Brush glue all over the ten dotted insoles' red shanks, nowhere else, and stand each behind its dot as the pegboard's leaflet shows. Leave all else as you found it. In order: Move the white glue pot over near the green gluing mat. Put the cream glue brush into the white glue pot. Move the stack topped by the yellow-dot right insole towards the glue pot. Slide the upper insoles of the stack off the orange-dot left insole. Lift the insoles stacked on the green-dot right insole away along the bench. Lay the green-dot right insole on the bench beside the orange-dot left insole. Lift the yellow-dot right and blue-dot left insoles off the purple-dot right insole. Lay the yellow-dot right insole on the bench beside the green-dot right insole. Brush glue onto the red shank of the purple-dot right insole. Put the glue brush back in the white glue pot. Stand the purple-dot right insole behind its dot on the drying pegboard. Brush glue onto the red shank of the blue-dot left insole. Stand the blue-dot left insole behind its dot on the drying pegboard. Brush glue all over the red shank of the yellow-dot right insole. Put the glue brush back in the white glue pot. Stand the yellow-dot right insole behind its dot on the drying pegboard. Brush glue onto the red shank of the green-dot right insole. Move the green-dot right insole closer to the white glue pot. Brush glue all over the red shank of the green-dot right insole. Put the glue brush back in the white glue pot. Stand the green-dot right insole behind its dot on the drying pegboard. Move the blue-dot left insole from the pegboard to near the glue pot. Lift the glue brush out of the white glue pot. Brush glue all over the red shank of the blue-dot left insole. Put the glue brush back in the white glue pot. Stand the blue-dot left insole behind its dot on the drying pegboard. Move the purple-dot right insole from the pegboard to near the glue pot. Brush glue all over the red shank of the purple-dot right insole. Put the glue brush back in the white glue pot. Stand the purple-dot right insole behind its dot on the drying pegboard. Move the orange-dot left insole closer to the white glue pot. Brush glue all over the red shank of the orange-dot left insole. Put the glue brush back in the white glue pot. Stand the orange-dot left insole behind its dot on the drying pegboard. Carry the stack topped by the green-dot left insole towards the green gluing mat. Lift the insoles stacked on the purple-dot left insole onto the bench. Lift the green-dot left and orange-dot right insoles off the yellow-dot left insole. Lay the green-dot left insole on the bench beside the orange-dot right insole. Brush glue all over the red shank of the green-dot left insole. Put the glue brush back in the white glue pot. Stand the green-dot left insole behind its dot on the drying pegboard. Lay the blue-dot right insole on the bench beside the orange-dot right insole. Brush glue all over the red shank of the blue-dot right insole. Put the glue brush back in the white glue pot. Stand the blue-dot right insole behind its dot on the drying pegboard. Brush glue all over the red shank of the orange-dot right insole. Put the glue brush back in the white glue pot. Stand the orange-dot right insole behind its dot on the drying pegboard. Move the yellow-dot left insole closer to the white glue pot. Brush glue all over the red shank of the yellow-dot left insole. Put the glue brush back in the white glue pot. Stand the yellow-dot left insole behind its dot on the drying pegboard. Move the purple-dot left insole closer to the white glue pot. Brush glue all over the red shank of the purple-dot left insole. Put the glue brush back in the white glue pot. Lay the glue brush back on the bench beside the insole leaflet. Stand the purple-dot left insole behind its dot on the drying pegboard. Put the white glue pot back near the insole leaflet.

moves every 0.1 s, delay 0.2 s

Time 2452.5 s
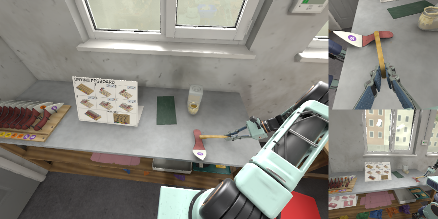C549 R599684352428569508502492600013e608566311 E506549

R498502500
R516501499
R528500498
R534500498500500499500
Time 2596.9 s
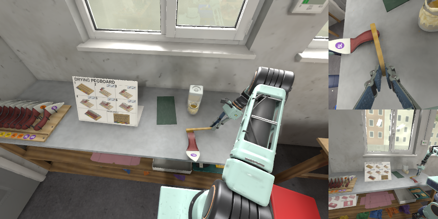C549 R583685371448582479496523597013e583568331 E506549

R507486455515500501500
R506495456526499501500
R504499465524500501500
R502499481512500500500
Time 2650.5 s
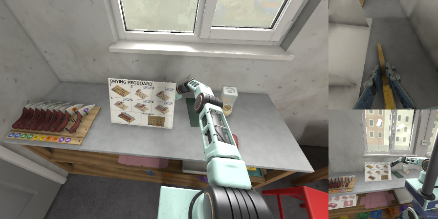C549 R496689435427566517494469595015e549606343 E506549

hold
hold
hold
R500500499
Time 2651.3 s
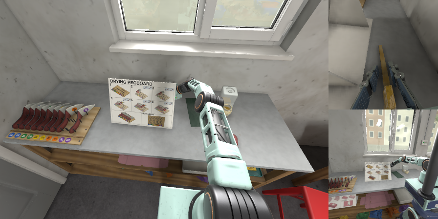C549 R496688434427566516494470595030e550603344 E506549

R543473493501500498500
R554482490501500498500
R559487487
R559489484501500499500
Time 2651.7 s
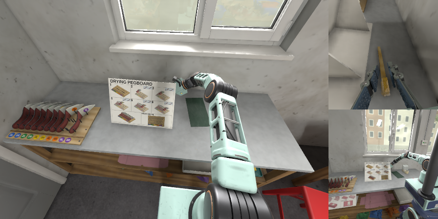C549 R507676433428567518494468595027e559588343 E506549

R558491481
R558491479501500499500
R556492476501499499500
R555493473501499499500
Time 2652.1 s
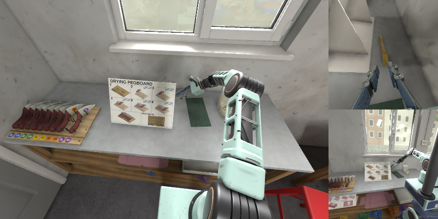C549 R533670427429568520494466594027e574578337 E506549

R554494470501500500500
R553494468502500500500
R551495466502500500500
R548495463502500501500
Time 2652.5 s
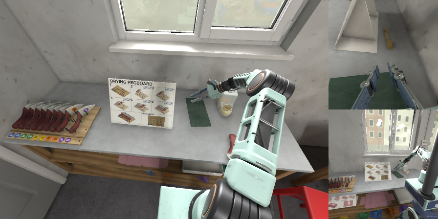C549 R558667416430568522494464593027e588571329 E506549

R546495460502500501500
R545496457502500501500
R542497456503501502500
R540499453503501502500
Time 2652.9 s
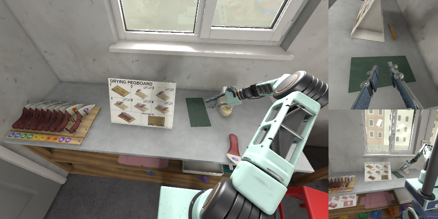C549 R577665402429566525495460592027e600565318 E506549

R537499451504501502500
R535499449504501502500
R530500447504501502500
R528502444505501502500
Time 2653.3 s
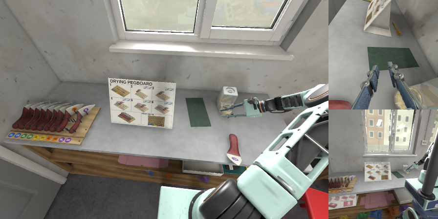C549 R598664380428563531499454589027e611561304 E506549

R524503443506501503500
R520504442507502503500
R516506441508503502500
R513507440509503502500
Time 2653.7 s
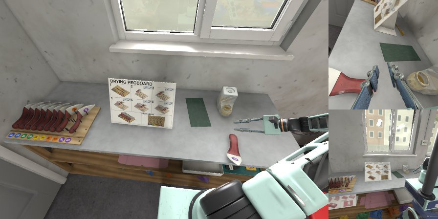C549 R611664356427557538502447585027e619559287 E506549

R508508440509503503500
R503511439510504502500
R498514443511504501500
R496516448511504501500
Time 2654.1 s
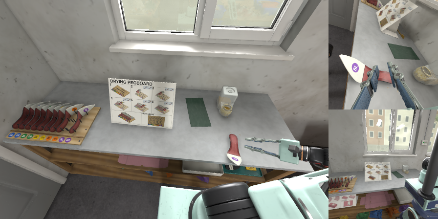C549 R617667330428549549509436576027e626560267 E506549

R495515463508503501500
R496511478505502501500
R498506491502501500500
hold
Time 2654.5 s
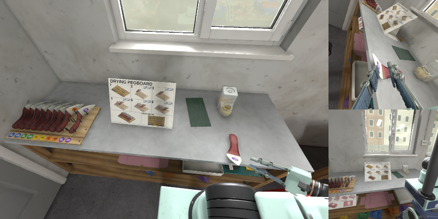C549 R616673308431539561515425564027e629567249 E506549

hold
hold
hold
R497504501
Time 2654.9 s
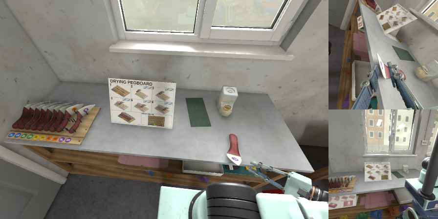C549 R616675306432537563516423562027e630569246 E506549

R493509503500501500500
R489513506
R486514509500501500500e502509497
R485513511500501500500e502509499
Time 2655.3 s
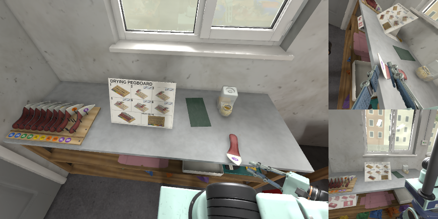C549 R614676306432537563516424563027e630570246 E506549

R487510512
R488507511
R491505509
R495503505
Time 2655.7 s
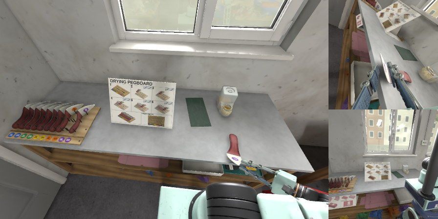C549 R608682311433537564517424562027e631573247 E506549

hold
hold
R501500499500500500473
hold
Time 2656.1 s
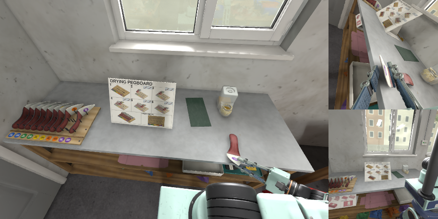C549 R605683313433537564517424562027e631574248 E506549

R500500500
hold
hold
hold
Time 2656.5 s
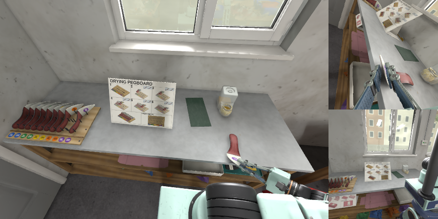C549 R605683313433537564517424562008e631574248 E506549

hold
hold
hold
hold
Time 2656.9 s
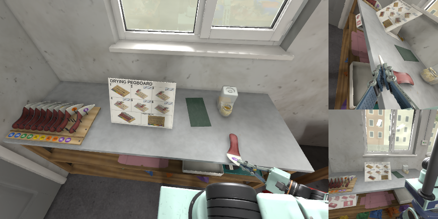C549 R605683313433537564517424562003e631574248 E506549

R500492500
R500483500
R500470500
R500458500
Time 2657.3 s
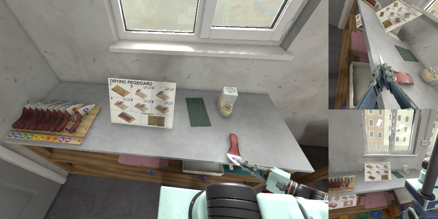C549 R605682313433537564517424562003e631573247 E506549

R499452500
R499453500
R499465500
R500478500
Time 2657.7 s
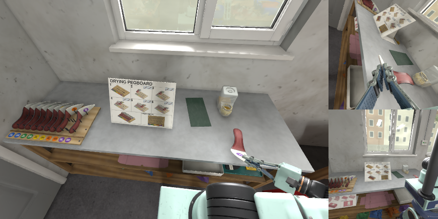C549 R605665313433538564516424563003e625557247 E506549

R500490500
hold
hold
hold
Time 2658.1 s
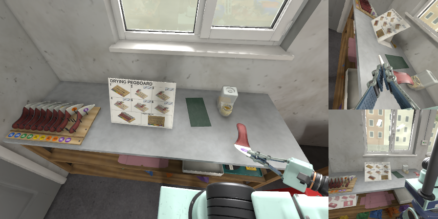C549 R605654313433538564517424563003e621548247 E506549

hold
B500502500
B500504500
B500507500
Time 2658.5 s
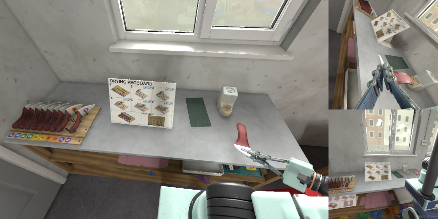C549 R605654313432537564517424562003e621549247 E506549

B500511500
B500514500
B499517500
B499520500
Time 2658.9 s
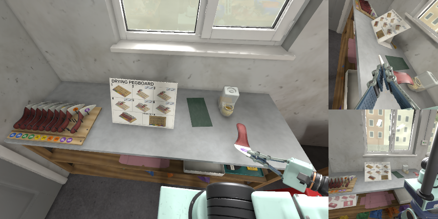C549 R605654313432537564517424562003e621549247 E506549

B500522500
B500524500
B500527500
B499529500
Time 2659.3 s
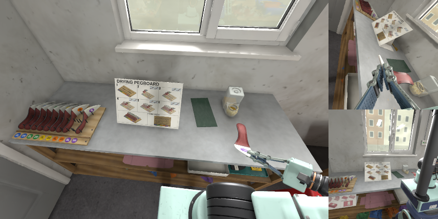C549 R605654313433537564517424562003e621549247 E506549

B499531500
B499533500
B500535500
B500536500
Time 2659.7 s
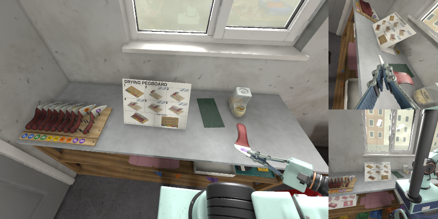C549 R605654313432537564517424562003e621549247 E506549

B499537500
B499537500
B499538500
B499539500
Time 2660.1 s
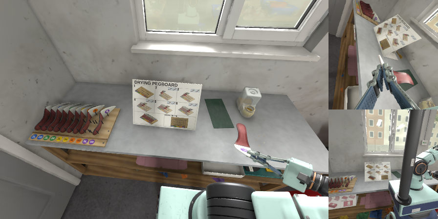C549 R605654313433537564517424562003e621549247 E506549

B499539500
B500539500
B500538500
B499538500
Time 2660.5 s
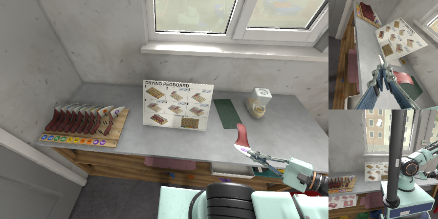C549 R605654313433537564517424562003e621549247 E506549

B499537500
B499536500
B500534500
B500533500
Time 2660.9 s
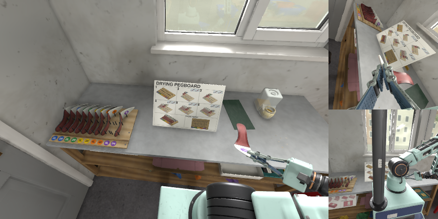C549 R605654313433537564517424562003e621549247 E506549

B499531499
B499529499
B499526500
B500523501
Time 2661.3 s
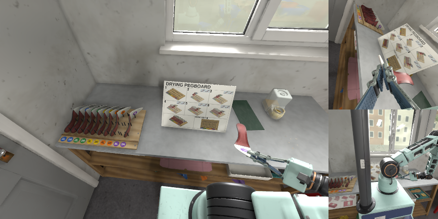C549 R605654313433537564517424562003e621549247 E506549

B500521500
B500519500
B499516500
B500513500
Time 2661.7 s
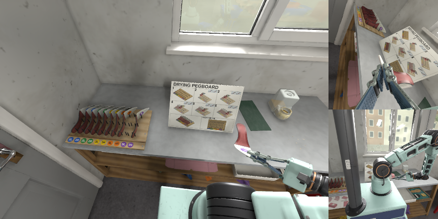C549 R605654313433537564517424562003e621549247 E506549

B500510500
B500507500
B500504500
hold
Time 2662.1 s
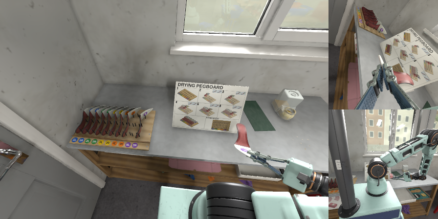C549 R605654313433537564517424562003e621549247 E506549

hold
hold
hold
hold
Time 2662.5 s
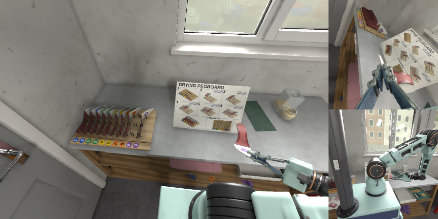C549 R605654313433537564517424562003e621549247 E506549

R493495504502497496500
R484490510505493491500
R472483518508488485500
R462479524511484480500
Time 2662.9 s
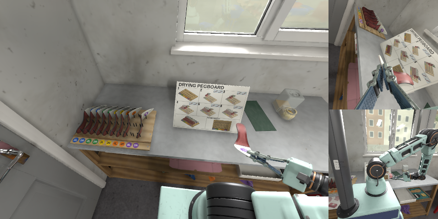C549 R604654314432538563514423562003e620548247 E506549

R457479528513481477500
R456482528514479478500
R456485528514478479500
R456486528515477480500
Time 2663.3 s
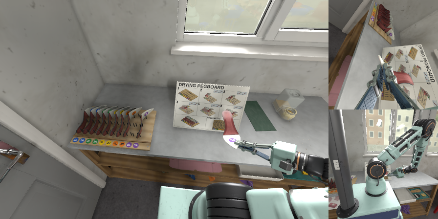C549 R589645323431548554478415548003e611534252 E506549

R455487528515476481500
R456489528514476482500
R457490528514476483500
R456491528514475484500
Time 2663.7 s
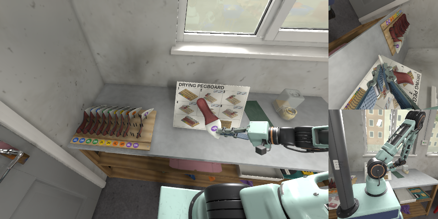C549 R568639335431559541440421514003e600525260 E506549

R456493528514474485500e489496523
R456494528513473487500
R456495528513472488500
R456497529513472488500
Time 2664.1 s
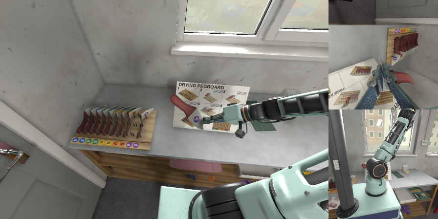C549 R549636347433569528425440472003e593520270 E506549

R456499529513472489500
R456500528513471491500
R456501528512471492500
R456503528512470493500
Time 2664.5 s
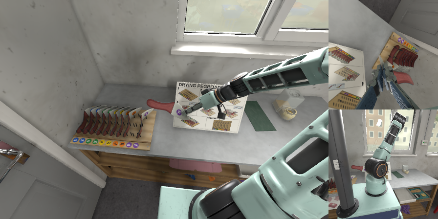C549 R529635359437577513439462431003e587522286 E506549

R456505528511469494500
R456506528511470495500
R457507528510470497500
R456508527510469498500
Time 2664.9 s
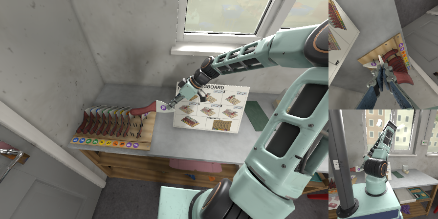C549 R509636371443582498476481405003e579529306 E506549

R456510528510469499500
R456512528509469500500
R456516528508468501500
R458522527507470501500
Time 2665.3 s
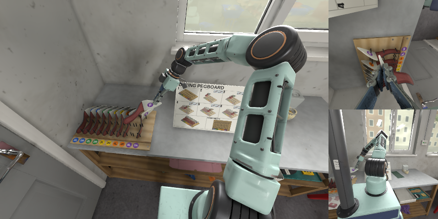C549 R489640383450585484524496403003e566544325 E506549

R465533522506475502500
R473543517504481502500
R485539510503490502500
R495526504
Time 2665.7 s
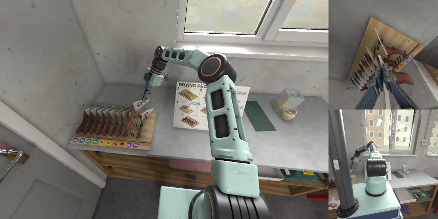C549 R473648392458586472561504421003e543568340 E506549

R501511501
hold
R501500501500500500500
hold
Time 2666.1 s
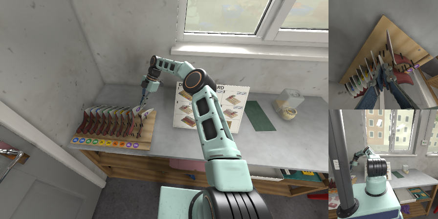C549 R467663396461587469571508430003e536580343 E506549

hold
R500501503499501501500
R500503505498502502500
R500508503498502502500
